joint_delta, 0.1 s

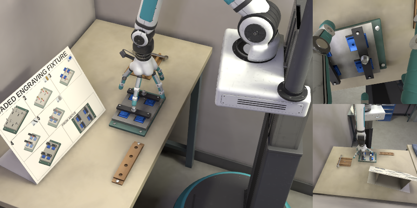R joints 10 42 124 0 13 158, 452 -71 88, 0 0 -100, -98 -20 0, 158, tips 0 -89 147, 111 -36 130, 52 72 147, -53 72 147, -111 -36 130. Torso joints 874. Base. Camera 157 1304 1364, 13 -70 -70, -98 -18 1

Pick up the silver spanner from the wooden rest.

Rt500500500i501499499m501500500r499501500l498500498 B500500500
